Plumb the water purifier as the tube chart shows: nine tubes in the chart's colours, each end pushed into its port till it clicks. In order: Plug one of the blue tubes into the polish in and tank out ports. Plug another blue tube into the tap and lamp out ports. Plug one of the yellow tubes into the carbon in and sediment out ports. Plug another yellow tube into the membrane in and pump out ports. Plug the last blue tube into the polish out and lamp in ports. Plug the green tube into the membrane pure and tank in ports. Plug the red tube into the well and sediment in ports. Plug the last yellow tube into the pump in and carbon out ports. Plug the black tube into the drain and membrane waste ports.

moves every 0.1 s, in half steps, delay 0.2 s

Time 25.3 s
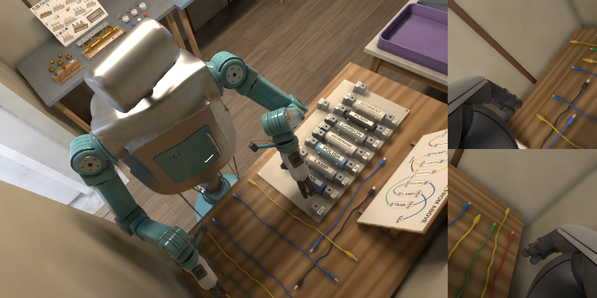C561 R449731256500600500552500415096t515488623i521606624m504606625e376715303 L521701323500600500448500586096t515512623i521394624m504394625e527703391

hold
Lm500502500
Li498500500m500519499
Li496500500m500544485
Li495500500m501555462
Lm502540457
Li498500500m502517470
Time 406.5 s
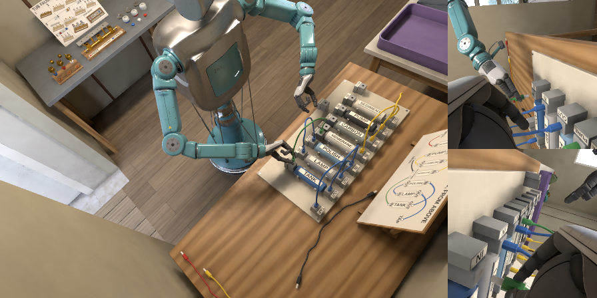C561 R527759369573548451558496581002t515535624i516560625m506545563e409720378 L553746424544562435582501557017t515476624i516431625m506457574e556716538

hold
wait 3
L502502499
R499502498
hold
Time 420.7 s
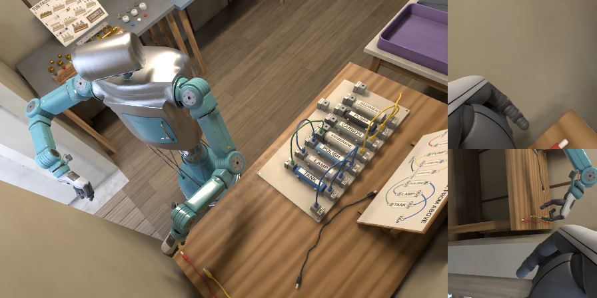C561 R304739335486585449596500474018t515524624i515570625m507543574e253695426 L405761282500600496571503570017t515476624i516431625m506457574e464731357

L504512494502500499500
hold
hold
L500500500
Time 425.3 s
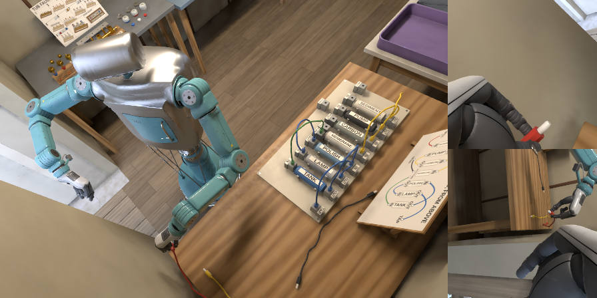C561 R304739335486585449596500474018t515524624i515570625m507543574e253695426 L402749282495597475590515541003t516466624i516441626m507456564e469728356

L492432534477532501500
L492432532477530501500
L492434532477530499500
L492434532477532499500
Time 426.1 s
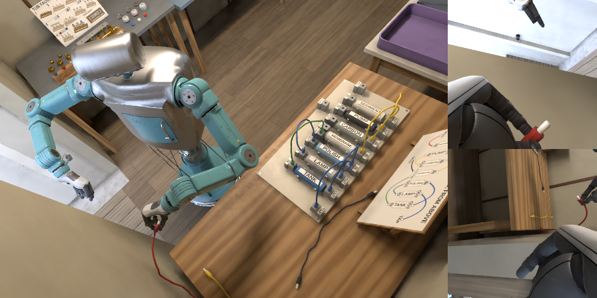C561 R304739335486585449596500474018t515524624i515570625m507543574e253695426 L398717296475581447597521486003t516466624i516441626m507455562e478721355

L494432532477532501500
L494434532477532499500
L492436532477530499500
L491440537477530501500
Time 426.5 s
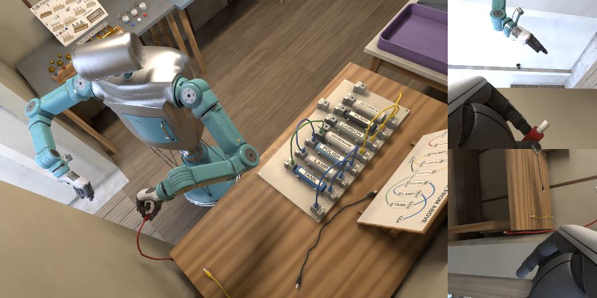C561 R304739335486585449596500474018t515524624i515570625m507543574e253695426 L396702303461571441590517461003t516466624i516441626m507455562e479716352

L489448542477530501500
L487454549477530501500
L485464549481528500500
L486472547484524501500
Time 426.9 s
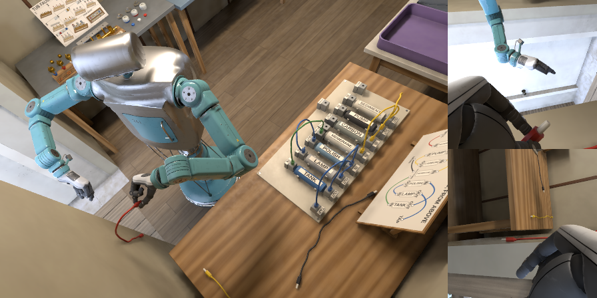C561 R304739335486585449596500474018t515524624i515570625m507543574e253695426 L393689312448561440579508440003t516466624i516441626m507455562e478711348

L491480535487518500500
L494488521492512501500
L497494509
hold
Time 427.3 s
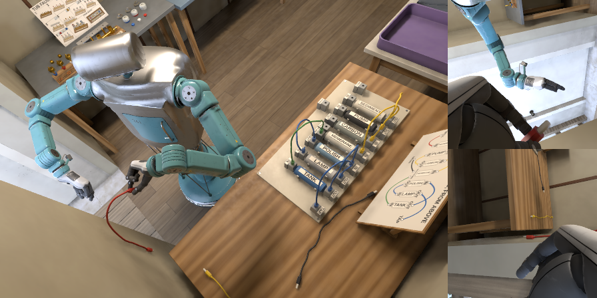C561 R304739335486585449596500474018t515524624i515570625m507543574e253695426 L391683320439554442569500427003t516466624i516441626m507455562e476710346

hold
hold
hold
hold
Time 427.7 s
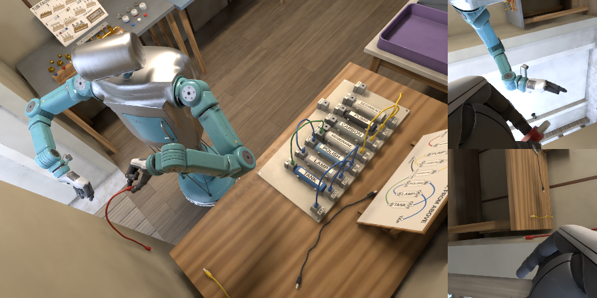C561 R304739335486585449596500474018t515524624i515570625m507543574e253695426 L390683321437553443568500426003t516466624i516441626m507455562e476709346

hold
B499502505
B497507516
B494513530
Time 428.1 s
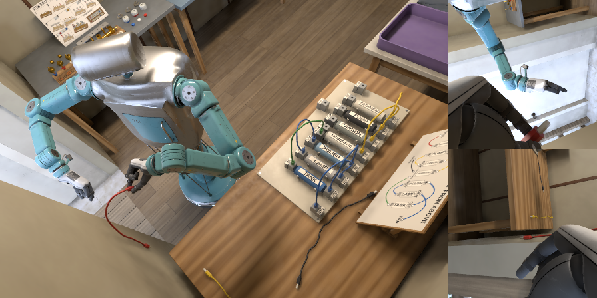C561 R304739335486585449596500474018t515524624i515570625m507543574e253695426 L391683321438553443568500426003t516466624i516441626m507455562e476709346

B491519543
B488523555
B486526563
B485528568
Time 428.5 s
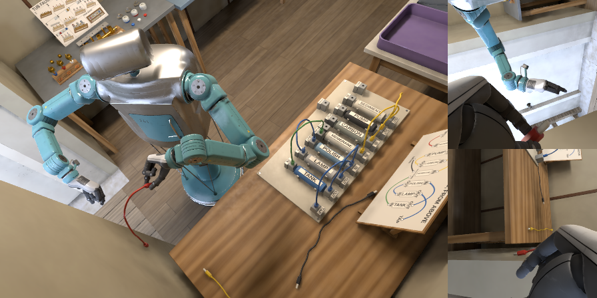C561 R318739329490585448598500482018t515524624i515570625m507543574e259695416 L406683323443553438574500432003t516466624i516441626m507455562e489709355

B485529570
B485529570
B486528567
L498500501t503482494 B487525561
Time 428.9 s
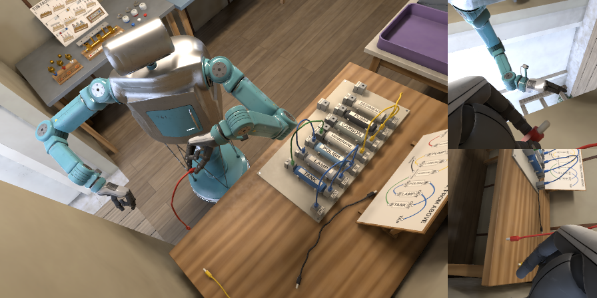C561 R360739320503585447600500506018t515524624i515570625m507543574e280695393 L447683335459553426587500452003t516466624i516441626m507455562e517709382

B489521551
B492516540
B495511527
B498505513
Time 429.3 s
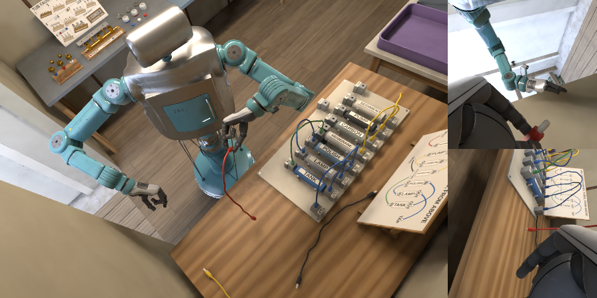C561 R390739320511585448598501522018t515524624i515570625m507543574e302695377 L473683348471553420594500466003t516466624i516441626m507455562e537710410

hold
hold
hold
hold
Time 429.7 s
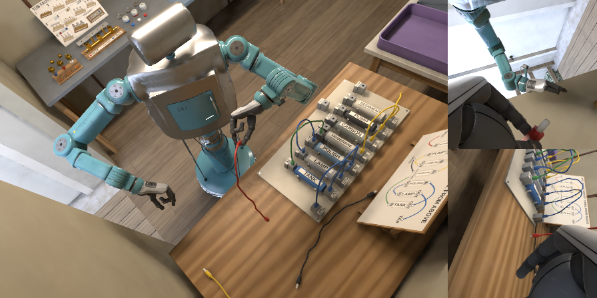C561 R399739321514585449596501527018t515524624i515570625m507543574e308695373 L480683353475553419596500471003t517466624i516441626m507455562e541710419

hold
hold
hold
hold
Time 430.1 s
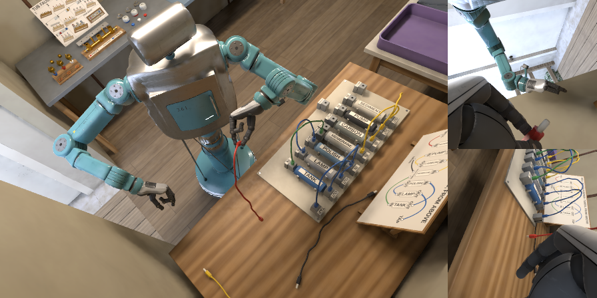C561 R398739321514585449596500527018t515524624i515570625m507543574e308695373 L480683353475553419596500471003t517466624i516441626m507455562e541709418

R508502499 L500504500
R519506500499500498500 L500510500
R534512499499502496500 L502518499
R546516499498504494500 L502524499
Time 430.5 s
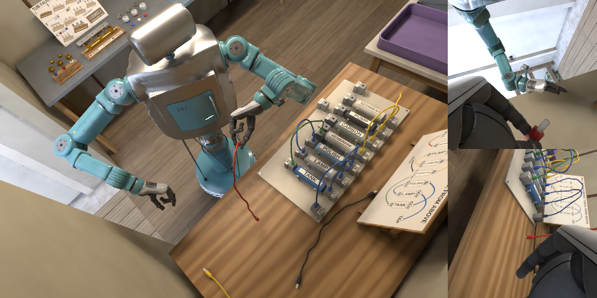C561 R399739321514585449596500527018t515524624i515570625m507543574e308695373 L480684353475553419596500471003t517466624i516441626m507455562e541710418

R559518499497504492500 L502530499
R565520499499504492500 L501536497
R568522501499504490500 L501540496
R568522501497504491500 L500540494
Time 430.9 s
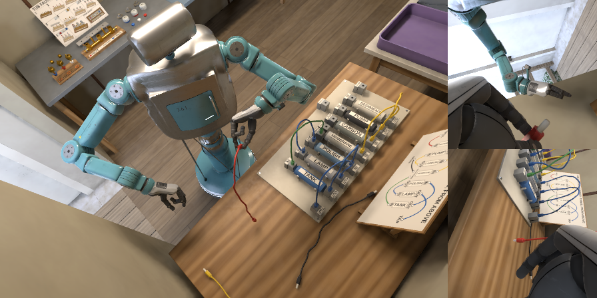C561 R410743321517583447597496524018t515524624i515570625m507543574e314700369 L480689353476553419596500471003t517466624i516441626m507455562e541713421

R568522501497504492500 L499540490
R566524501497504492500 L497542484
R561532501497504491500 L496546480
R557538500497504491500 L492546477
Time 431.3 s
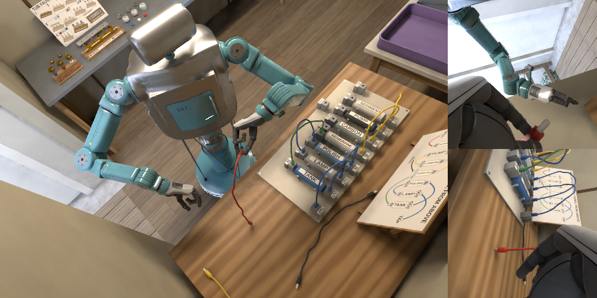C561 R425748320520582446597490522018t515524624i515570625m507543574e324709364 L480698351475553419596500471003t517466624i516441626m507455562e539718425

R551548500497504491500 L492540477
R544554500497504492500 L496534480t500482493i502517494
R538552500497502492500 L496526487
R532546502497502492500 L497516491
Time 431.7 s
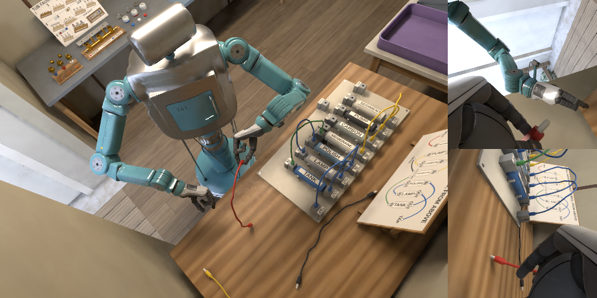C561 R437757320524579444597484519018t515524624i515570625m507543574e334718364 L479707346475553419596500471003t517466624i516441626m507455562e537722426

R523534501498502494500
R515522499
R506510500
hold
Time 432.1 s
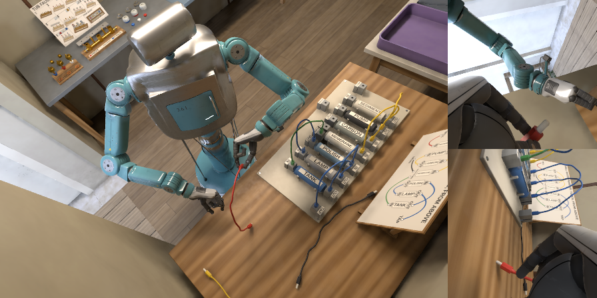C561 R443765320527577442596480517018t515524624i515570625m507543574e340726366 L478710345475553419596500471003t516465624i515440626m507455562e535724426

L500500500
hold
hold
hold
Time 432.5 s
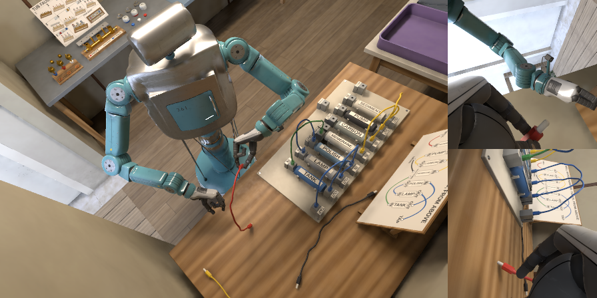C561 R444766320527577442596480517018t515524624i515570625m507543574e341727367 L478710345476553419596500471003t516465624i515440626m507455562e535724426

hold
L497500499
hold
hold
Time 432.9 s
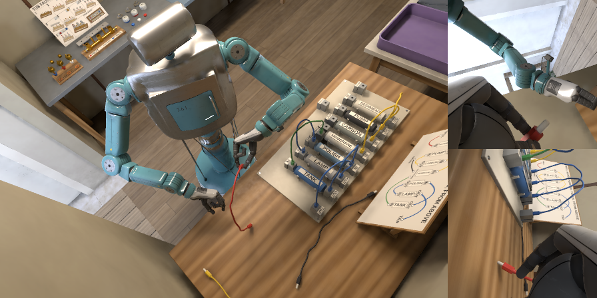C561 R444766320527577442596480517018t515524624i515570625m507543574e341727367 L478710345476553419596500471003t516465624i515440626m507455562e535724426

hold
hold
hold
hold
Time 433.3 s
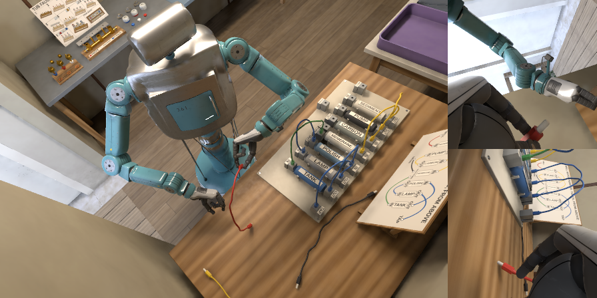C561 R444766320527577442596480517018t515524624i515570625m507543574e341726367 L478710344476553419596500471003t516465624i515440626m507455562e535724426

hold
R514500497501504497500
R530500494503508497500
R549502490503512497500
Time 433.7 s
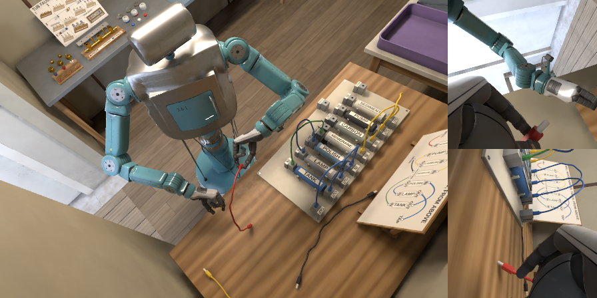C561 R444766320526577442596480517018t515524624i515570625m507543574e341726367 L478710344476553419596500471003t516465624i515440626m507455562e535724426

R565500487504514494500
R573500486504516494500
R571502485504518494500
R566508482504518494500
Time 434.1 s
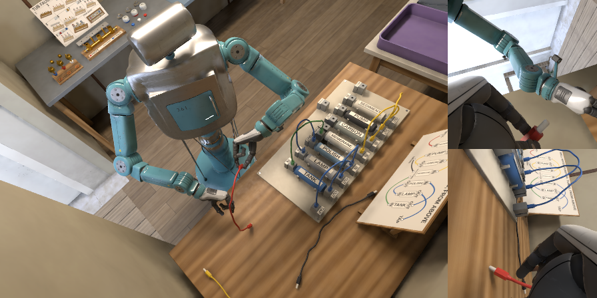C561 R456766318524578443597476508018t515524624i515570625m507543574e352731368 L478710344476553419596500471003t516465624i515440626m507455562e535724426

R558518479504516494500
R546530472503510495500
R533540466501506496500
R523540467
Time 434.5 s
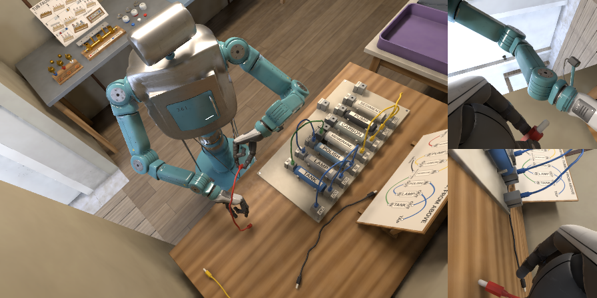C561 R469769314520580443596472495018t515524624i515570625m507543574e369735370 L478710344476553419596500471003t516465624i515440626m507455562e535724426

R516536472
R509526478
R504518488
R500508494
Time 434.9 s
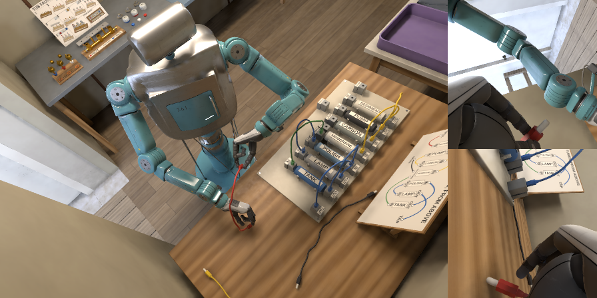C561 R474777307520580443595471493018t515524624i515570625m507543574e378733370 L478710344476553419596500471003t516465624i515440626m507455562e535724426

hold
hold
R504502499501500502500t500503500i500498500
R504502499501498504500t500505500i500496500
R504502499501498504500t500505500i500496500
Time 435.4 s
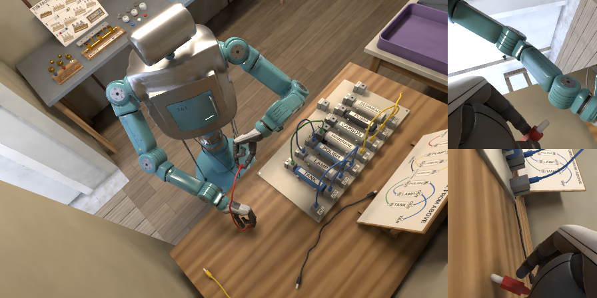C561 R474779306520579443595471493018t515524624i515570625m507543574e380732369 L478710344476553419596500471003t516465624i515440626m507455562e535724426

Rt500505500i500496500
Rt500504500i500496500
Rt500504500i500496500
Rt500504500i500496500
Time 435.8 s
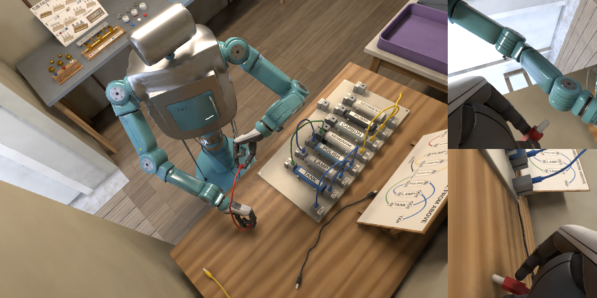C561 R475780306519580443596473494010t515529624i515566625m507543574e382731368 L478710344476553419596500471003t516465624i515440626m507455562e535724426

Rt500504500i500495500
Rt500504500
Rt500505498i501495498
Rt501511496i502489496m500500497 Lt501484494i503519493
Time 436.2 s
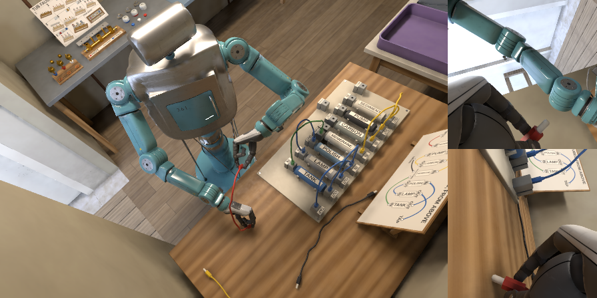C561 R475779306519580443596473494004t515533625i515562626m507543574e382731368 L478710344475553419596500471003t516465624i515440626m507455562e535724426

R499498498t502517494i503484494
R496490499500498500500t501516494m500500497 L501508497500496500500
R489478499499492503500t501516494m500500497 L504518492500492500500
R477464501499486504500m500500497 L506534487500484500500
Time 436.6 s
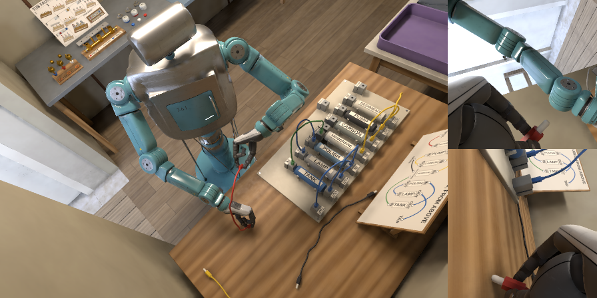C561 R475779305519580443596473494002t516535624i516560625m507543572e382730368 L478710344475553419596500471003t516466624i515441626m507455562e535724426

R464450506500482506500m500500497 L507548483501476502500
R449440513501476508500 L507560477501470502500
R437434519501472510500t502515495m500500497 L508568474500466500500
R430432523501470510500 L508574472500464500500e465542527
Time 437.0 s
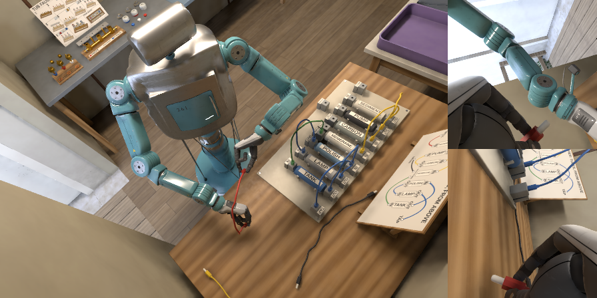C561 R470772306522580445597476503002t515535624i516560625m507543568e373726362 L480717342485553417598501482003t516466624i515441626m507455562e534727430

R431432527501468510500m500500497 L507574470501464502500e454546522
R439430531502468512500 L505574471501462502500
R450424534502470512500 L504574469501462502500
R463418535501470510500m500501498 L502572468501464502500
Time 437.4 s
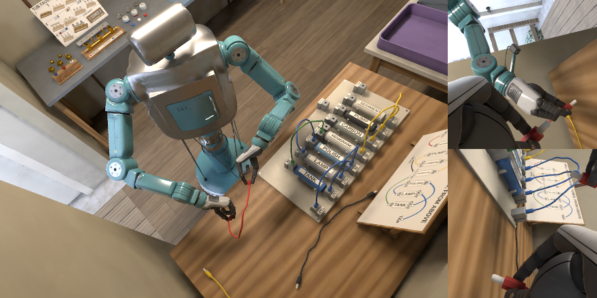C561 R456758311527582449596483524002t516535624i516560625m507543565e354714354 L482732335506554416600502508003t516466624i516441626m507455562e527736435

R475414540501470510500 L499572465503464501500
R484410541501470510500 L490570463502462499500
R489408544501468510500 L482568460502462499500
R491410543501468510500 L473564456501464502500e399526481
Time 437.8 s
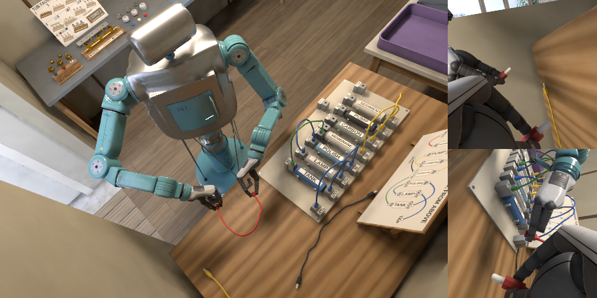C561 R448741319531584456589490544002t516535624i516560625m507544563e345703351 L483748328527555421594503534003t516466624i516441626m507455562e513744437

R494410544501470510500 L466562454501466502500e413514472
R497416541501472510500 L464562455500470500500e434504467
R499428536501476508500 L466560456500478500500e452496463
R500448525500484506500 L470556466500486500500e472492467
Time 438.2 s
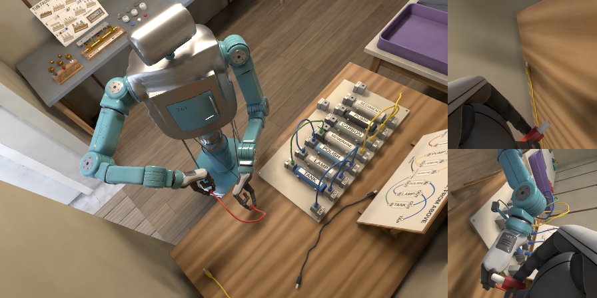C561 R446722329534587463578496563002t516535624i516560625m507544563e346693348 L479762320546556431582504558003t516466624i516441626m507455562e494750433

R499468517499490504500 L475552475e491490472
R501486508501494502500 L482542483500498500500e501492478
L487532492e498496488
L492522496
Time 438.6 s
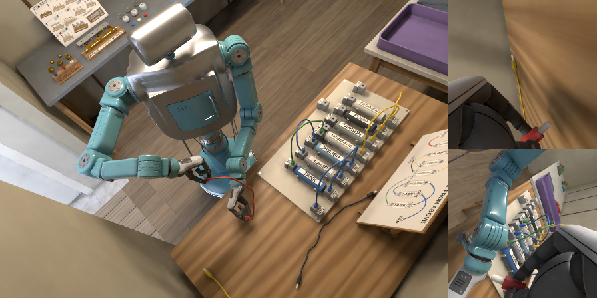C561 R445710335534588467569500572002t516535624i516560625m507544563e348686346 L473775312554556437574503567003t516466624i516441626m507455562e487749426

R500498500 L496514499
L498506501
hold
hold
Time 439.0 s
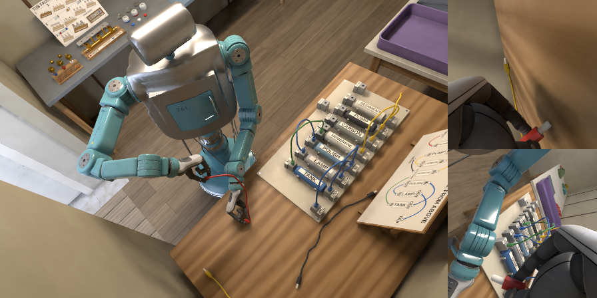C561 R445710335534588468568500573002t515535624i516560625m507544563e349686346 L471780311554556437574504567003t515466624i516441626m507455562e486748425

L500502500
hold
hold
hold
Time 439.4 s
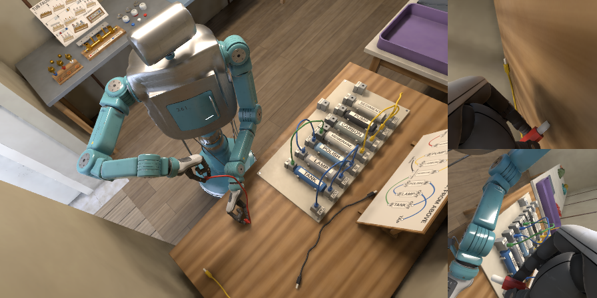C561 R445710335534588468568500573002t515535624i516560625m507544563e349686346 L471780311554556437574504567003t515466624i516441626m507455562e486748425

L500502500503500501500t502487496i503514495
L500500500506500504500t501496499i501505499
L500498500513500513500t500501500i500499500
L500496500521500518500t500501500i499499500
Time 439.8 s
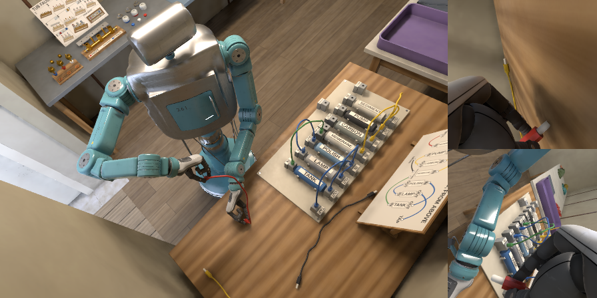C561 R445710335534588468568500573002t515535624i516560625m507544563e349686346 L471780311554557438574503567003t515466624i516441626m507455562e486748425

L500492500525502523500t500501500i499498500e543478465
L501490497527502525500t500502500i499498500e549474463
L501492497524500522500t500505500i499494499m500501503e543474465
Rt503515495m500501500 L500496500518500515500t500508500i500491499m500501504e535476472
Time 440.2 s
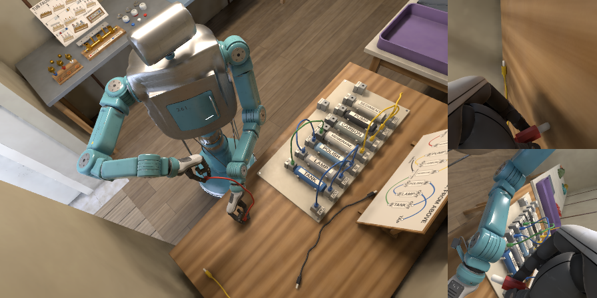C561 R445710335534588468568500573002t515535624i516560625m507544563e349686346 L471780312546571446574504567006t515468624i515439626m507455562e492746420

L502496499509500509500t500506500i500493499m500501508
L502498499m500500505
Lm500500503
Lm500500502
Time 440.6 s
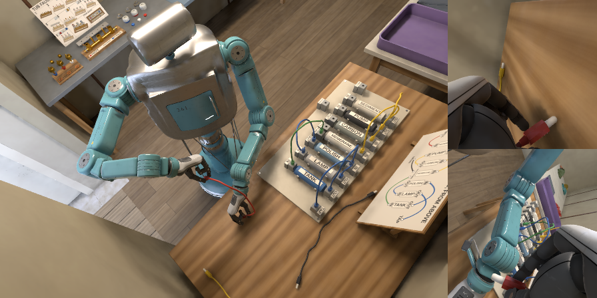C561 R445710335534588468568500573002t516535624i516560625m507545562e349686346 L470779312537581456574503567015t515474624i515432625m507456566e499741414

Li500501500
Lm500500502
Lm500500502
Lm500500502
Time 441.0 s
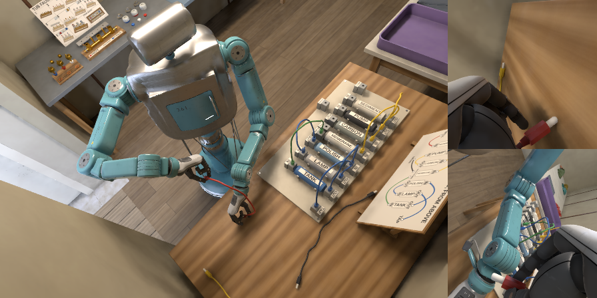C561 R445710335534588468568500573003t516535624i516560625m507545562e349686346 L470779312536582456574504568018t515476624i515430625m507457571e499741414

Lm500500502
hold
hold
hold
hold
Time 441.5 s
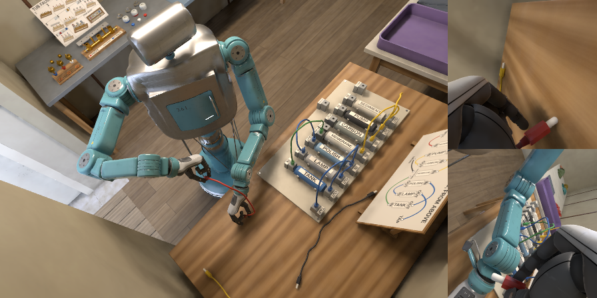C561 R445710335534588468568500573003t516535624i516560625m507545562e349686346 L470779312536582456574504568017t515476624i515431625m507457574e499741414

hold
L499500504495498504500
L497500509490494508500
L497502516485490513500
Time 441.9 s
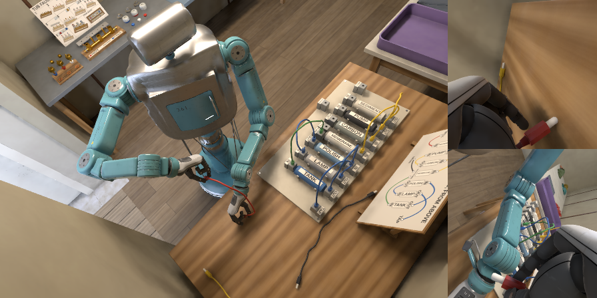C561 R445710335534588468568500573003t516535624i516560625m507545562e349686346 L470779312536582456574504568017t515476624i515431625m507457574e499741414

L496502518480488517500
L496502518482490516500
L497500511489492510500
L499500504493496504500
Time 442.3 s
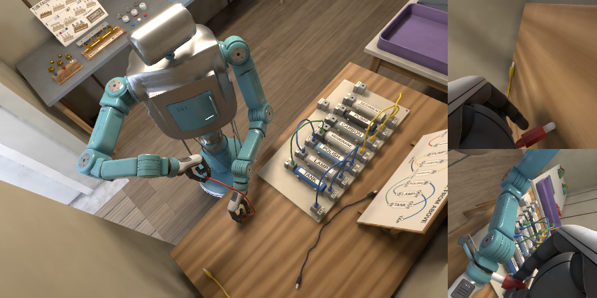C561 R445710335534588468568500573003t516535624i516560625m507545562e349686346 L470779315532580450568517571017t515476624i515431625m507457574e498745422

hold
hold
hold
hold
